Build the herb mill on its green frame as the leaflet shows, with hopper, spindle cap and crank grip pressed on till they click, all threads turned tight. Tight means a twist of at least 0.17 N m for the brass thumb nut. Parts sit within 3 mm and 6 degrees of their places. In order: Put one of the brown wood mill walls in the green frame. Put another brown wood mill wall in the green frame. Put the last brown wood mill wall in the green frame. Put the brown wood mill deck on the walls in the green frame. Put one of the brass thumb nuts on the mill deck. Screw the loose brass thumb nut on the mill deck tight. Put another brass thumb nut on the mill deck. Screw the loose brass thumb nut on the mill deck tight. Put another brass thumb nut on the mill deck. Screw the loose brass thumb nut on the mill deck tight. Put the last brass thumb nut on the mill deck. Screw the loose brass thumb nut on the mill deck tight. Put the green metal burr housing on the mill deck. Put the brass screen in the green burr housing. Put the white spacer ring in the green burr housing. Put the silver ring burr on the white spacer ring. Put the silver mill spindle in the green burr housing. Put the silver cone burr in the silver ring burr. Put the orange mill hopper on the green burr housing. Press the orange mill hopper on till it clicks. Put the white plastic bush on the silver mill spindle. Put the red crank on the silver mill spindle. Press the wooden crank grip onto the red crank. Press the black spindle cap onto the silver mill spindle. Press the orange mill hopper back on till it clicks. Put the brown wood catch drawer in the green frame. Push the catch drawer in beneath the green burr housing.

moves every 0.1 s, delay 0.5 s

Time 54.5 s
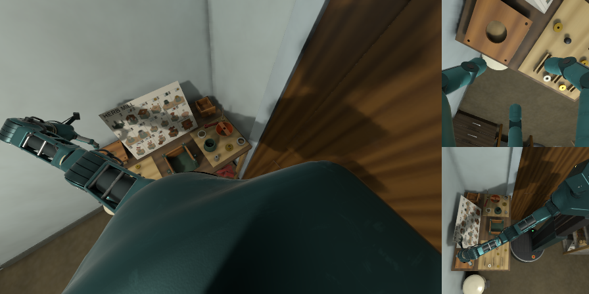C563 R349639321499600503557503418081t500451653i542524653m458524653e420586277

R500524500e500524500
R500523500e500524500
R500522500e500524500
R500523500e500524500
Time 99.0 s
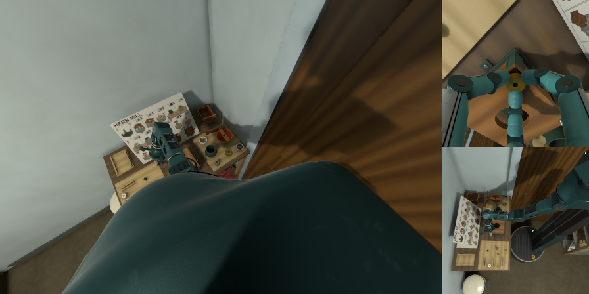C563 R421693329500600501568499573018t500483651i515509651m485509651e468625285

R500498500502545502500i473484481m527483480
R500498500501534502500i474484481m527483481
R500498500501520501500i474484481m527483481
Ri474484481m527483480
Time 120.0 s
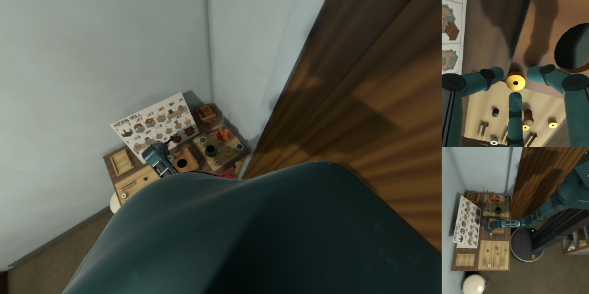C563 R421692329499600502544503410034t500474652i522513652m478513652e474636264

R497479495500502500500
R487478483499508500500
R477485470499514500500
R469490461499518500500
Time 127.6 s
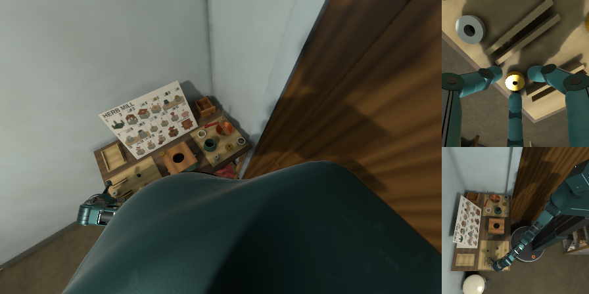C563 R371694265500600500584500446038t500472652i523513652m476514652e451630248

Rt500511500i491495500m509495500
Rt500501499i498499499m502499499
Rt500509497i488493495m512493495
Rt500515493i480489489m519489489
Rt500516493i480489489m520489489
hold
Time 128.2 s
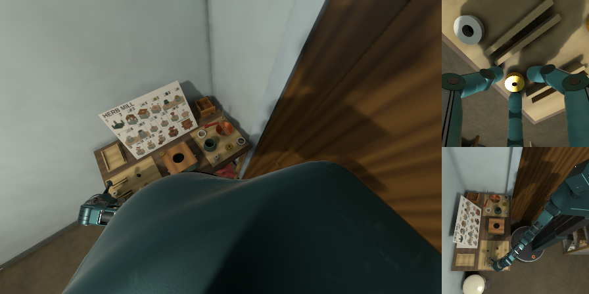C563 R371694265500600500584500446029t500478652i520511652m480512652e451630248

Rt500516492i481489488m519489489
Ri480488488m520489488
Ri479488487m520488488
R500499500t500517491m521488487
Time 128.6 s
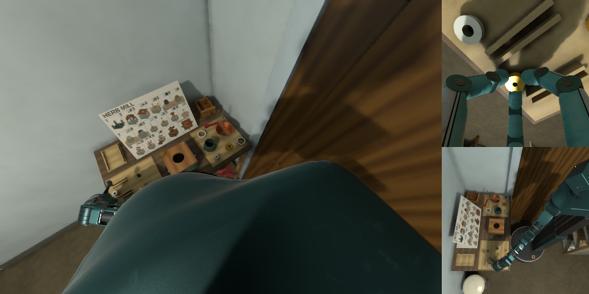C563 R371694265500600500584500446019t500482651i515509651m484509651e451630248

R500495500i478488486m522488487e500495500
R500488500t500518491i478487486e500487500
R500479500t500518490i477487485m523487486e500480500
R500473500t500519490e500478500
R500472500i476486485m524486485e501478500
R501476500e500479500
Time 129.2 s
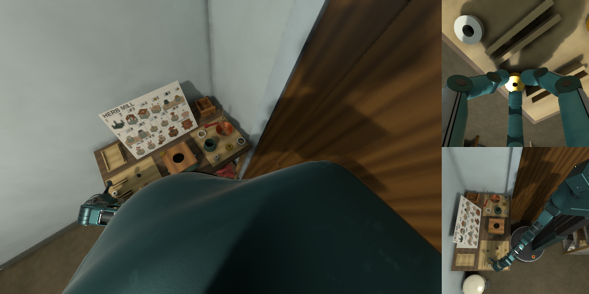C563 R371694265500600500584500446018t500482651i515508651m485509651e451630248

R500479500t500520489i476486483m524486484e500478500
R500479500i475486483e500478500
R500481500i474485482m525486483e500478500
R500488500e499481500
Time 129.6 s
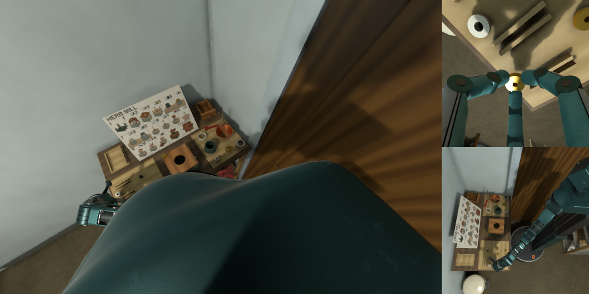C563 R371692265500600500584500446018t500483651i515508651m485509651e451631248

hold
hold
hold
hold
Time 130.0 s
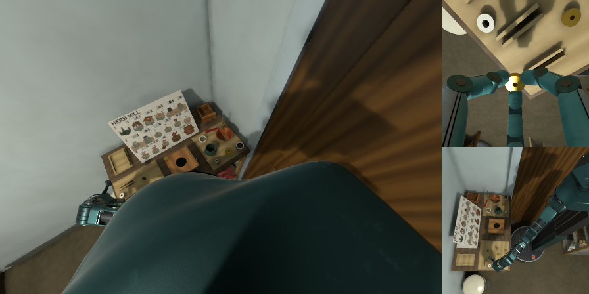C563 R371692265500600500584500446018t500483651i514508651m485509651e451631248

hold
R503490503500501500500
R508481508501502500500
R518483519501505500500
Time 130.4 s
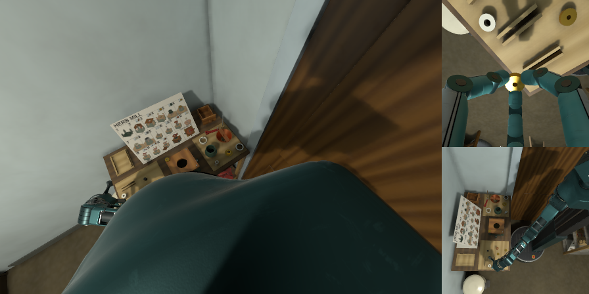C563 R371694265500600500584500446018t500483651i514508651m485509651e451630248

R528490530500508500500
R535496538500511500500
R537497540500511500500
R538498540500511499500
R537498540500511499500
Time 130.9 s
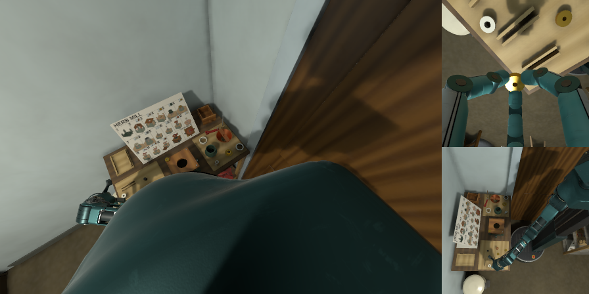C563 R372691266500600500583500445018t500483651i514508651m485509651e453631249

R537498540500511499500
R537497540501511500500
R537497540501511500500
R537497539500511499500
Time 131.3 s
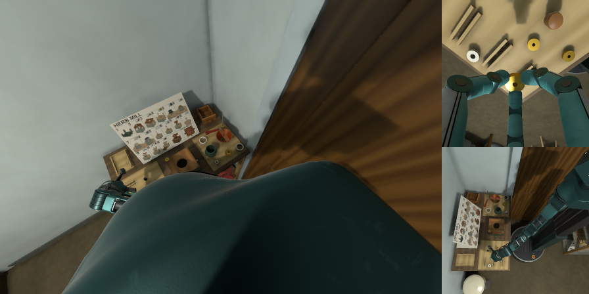C563 R387688282499600500574501433018t500483651i514508651m485509651e465635252

R537497540500511499500
R537498540500511499500
R537498539501511500500
R536497539501511500500
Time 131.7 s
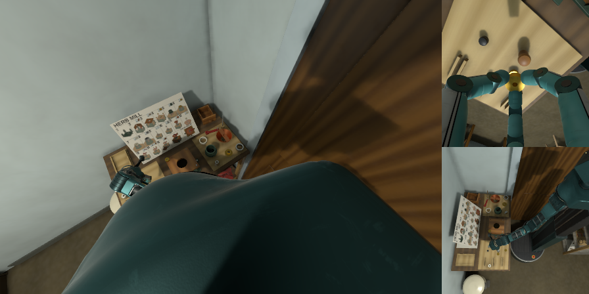C563 R400687297499600500564500423018t500483651i514508651m485509651e471637254

R537497540501511500500
R536497540500511499500
R536497539500511499500
R534497537500510499500
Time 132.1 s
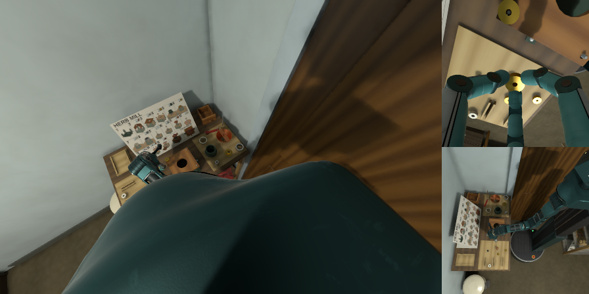C563 R415686313500600499551500414018t500483651i514508651m485509651e476638257

R531498533501509500500
R527499528501508500500
R520505521501506500500
R513510514500504499500
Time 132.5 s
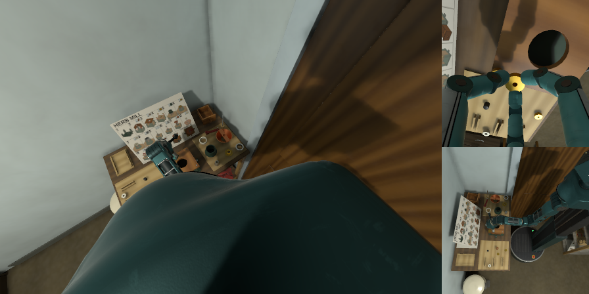C563 R430685329499600500537500407018t500483651i514508651m485509651e478637262

R506511507
R502509503
R500506500501500500500
hold
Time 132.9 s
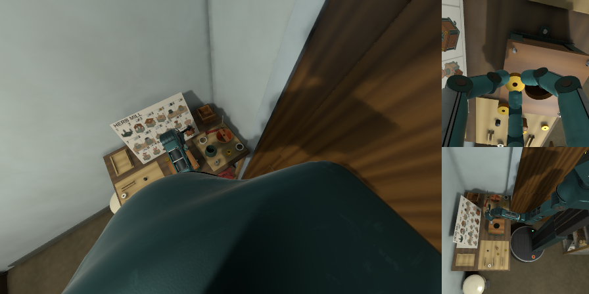C563 R444684344499600500524500403018t500483651i514508651m485509651e479636269

hold
R500499500
R500500500
R501504500502500501500
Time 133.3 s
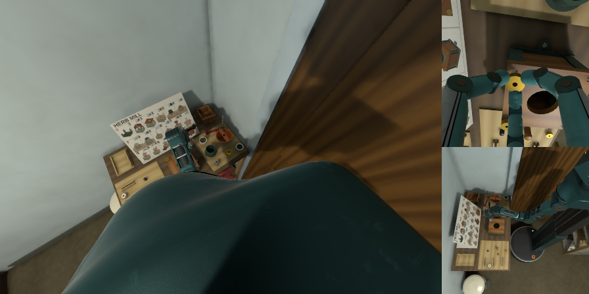C563 R447688347500600500521500402018t500483651i514508651m485509651e480635270

R501507499504501502500
R501508499504501502500
R500505499
R500505500
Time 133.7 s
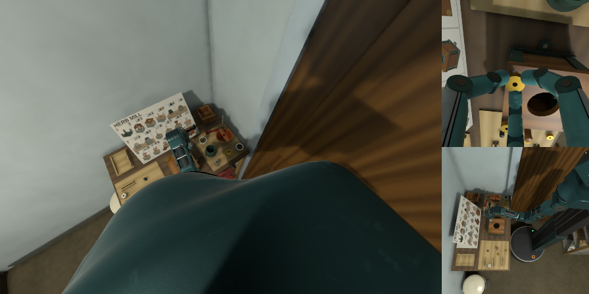C563 R447689347500600500521500402018t500483651i514508651m485509651e480635270

R499504501
R500503500
hold
hold
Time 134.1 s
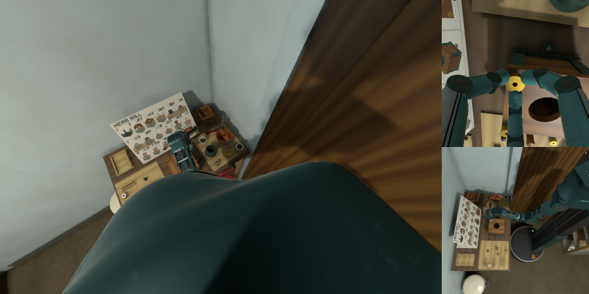C563 R447691347498600505520505402018t500483651i514508651m485509651e481636268

R500501500500508500500
R500501500500517501500
R500501500500527501500
R500501500499535502500
R500501500498545502500
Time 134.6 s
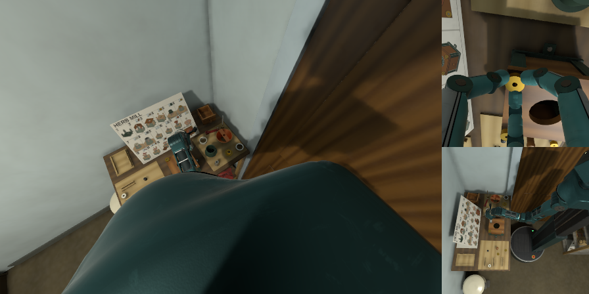C563 R447692347498600505520505402018t500482651i514508651m485509651e481636267

R500501500498553502500
R500501500499557502500
R500501500499557503500
R500501500499557503500
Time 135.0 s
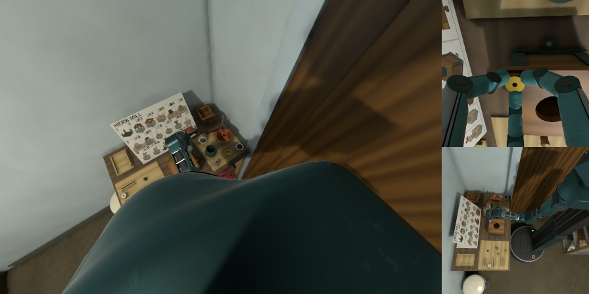C563 R447692347498600505499505400018t500482651i514508651m485509651e479636268

R500501501498557503500
R500500501498557503500
R501500501498557503500
R501501501498557503500
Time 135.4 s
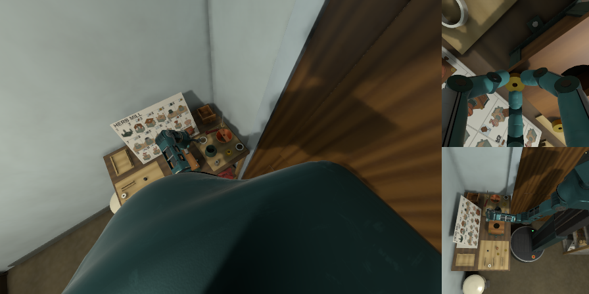C563 R447693347498600505428502431018t500483651i514508651m484509651e471630278

R501500501498557503500
R501500501498557503500
R502500501499558504500
R502500501499558504500
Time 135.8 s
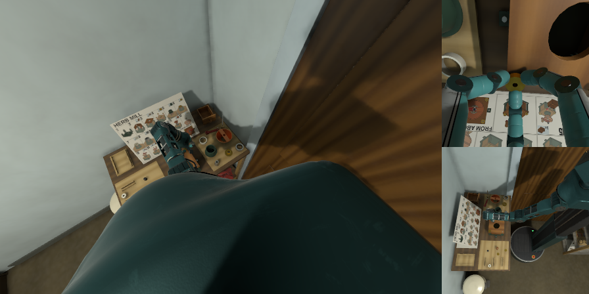C563 R447693347498600505400497504018t500483651i514508651m484509651e464621291

R502500501499558504500
R502501501499557504500
R502501501499558504500i473486481m526486482
R502500501499558504500
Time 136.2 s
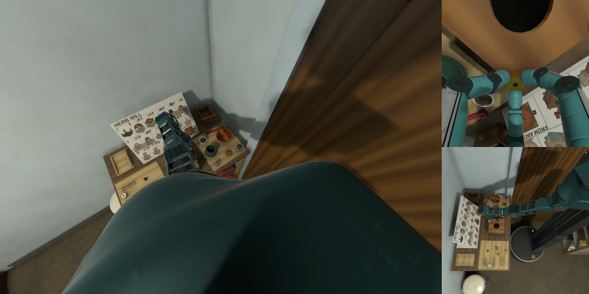C563 R447693347499600505433495574018t500483651i515508651m485509651e465611302

R502500501499558504500
R502500500500558504500t500520489i473486481m525486483
R502500500500558504500i473486481
R502500500500558504500i473486481
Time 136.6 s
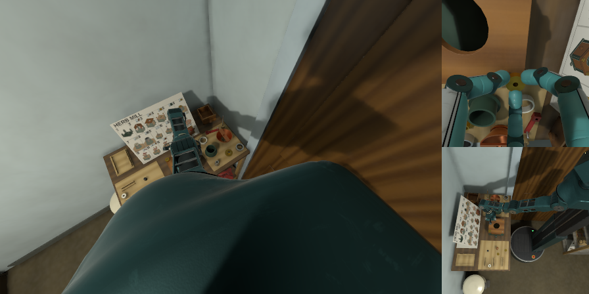C563 R447693347499600505497495600018t500483651i515509651m485509651e470612303

R502500500500558504500i473486481m525486484
R501500499500558503500i473486481m525486484
R501500499500558503500
R501500499500558503500
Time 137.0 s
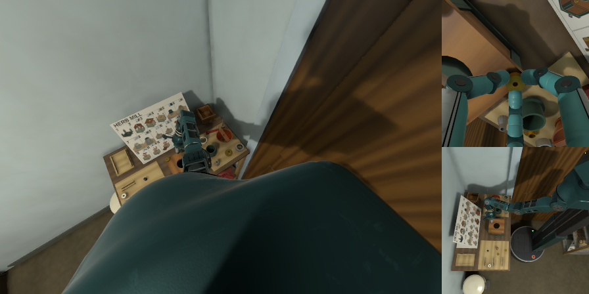C563 R447693347499600504570498571018t500483651i515509651m485509651e478623294

R501500499501556503500
R501500500501547503500
R501500500501535502500
R501500500501520501500
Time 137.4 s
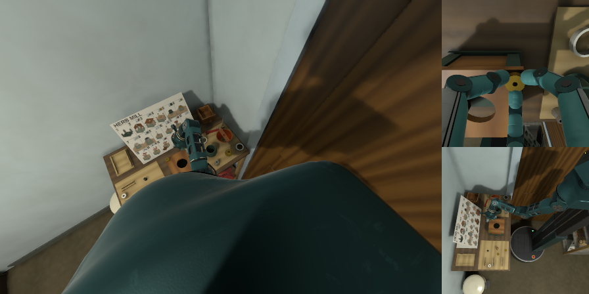C563 R447693347499600504599502489018t500482651i515508651m485509651e483633277

hold
hold
hold
R501500500501499500500t500511495i486493492m514493493
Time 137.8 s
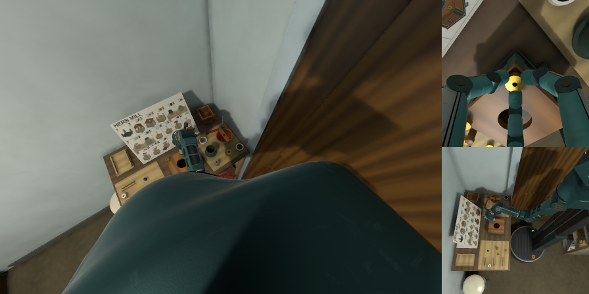C563 R447693347498600504572504431018t500482651i514508651m485509651e483636270

Rt500501500i499500500m501500500
R501499500501498500500t500499500i501500500m499500500
R500499500501496500500t500499500i501501500m499501500
R500500500501489499500t500499499i501501499m499501499
R500500500501479499500t500498499i502501499m498501499
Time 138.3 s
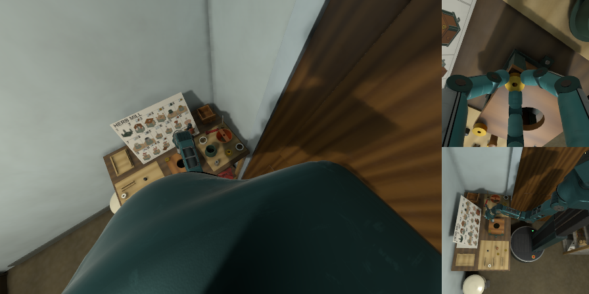C563 R447693347498600504558505419018t500482651i514508651m485509651e483636269

R500499500501463498500t500497499i503502500m497501500
R500499500501450498500i502501500
R500499502501443498500
R500500502501442498500t500500501i502501501m499501501
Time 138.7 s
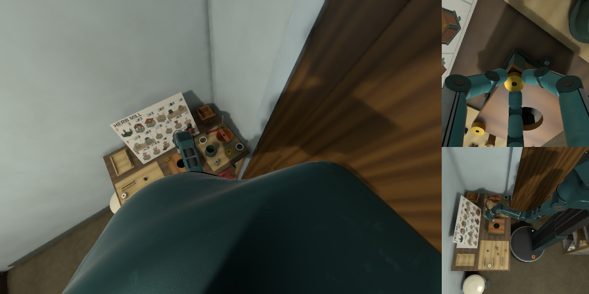C563 R447692347498600505561505421022t500480652i516509652m483510652e483636268

R500499502501442498500t500499501i503502501m498501501
R500499501501442497500m498501501
R499499501501442497500t500498501i502501501
R499499500501442497500
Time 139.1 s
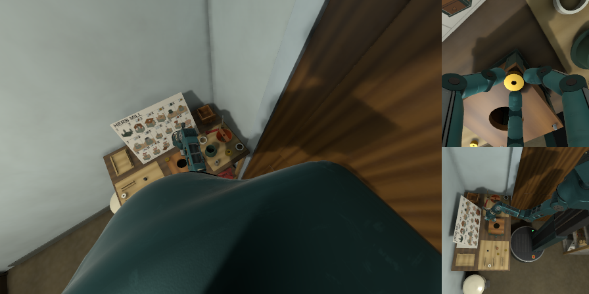C563 R447693346499600505590503457028t500477651i518511651m481511651e483635273

R499499500501442497500m499501500
R500500500501442497500
R500500501501442496500
R499499500501442496500
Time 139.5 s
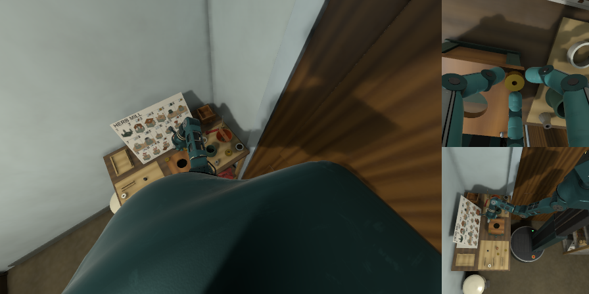C563 R447693347498600506589499546032t500476652i521512652m479512652e480626290

R499499500501442497500
R499499500501442497500
R499499500501442497500
R499500499502442496500
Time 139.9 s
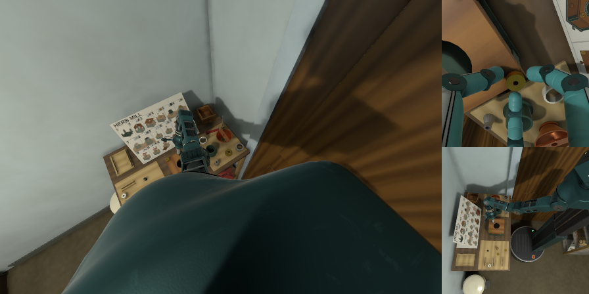C563 R447693347497600506537496593034t500474653i522513653m478513652e475618299

R500501500502442497500
R500501500502442497500
R500500500502442497500
R499500499502442497500
